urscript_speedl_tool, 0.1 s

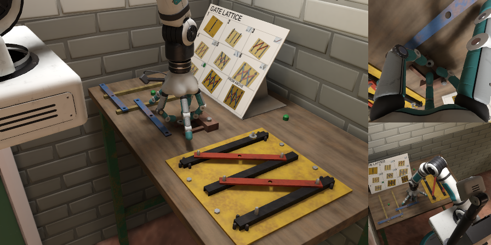R -12 488 832, 0 100 0, 87 0 49, 30, tips 0 -23 133, 113 -37 129, 13 18 133, -14 19 133, -112 -37 129. Base. Camera 512, 0 52 86, 100 0 0

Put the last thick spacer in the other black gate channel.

speedl(in_tool([0.000, 0.001, 0.038, 0.00, 0.00, 0.00]), a=5)
rq_move(207)
set_thumb([0.000, 0.000, 0.000])
set_index([0.000, 0.000, 0.000])
set_middle([0.000, 0.000, 0.000])
set_ring([0.000, 0.000, 0.000])
set_little([0.000, 0.000, 0.000])
set_base([0.000, 0.000, 0.00])
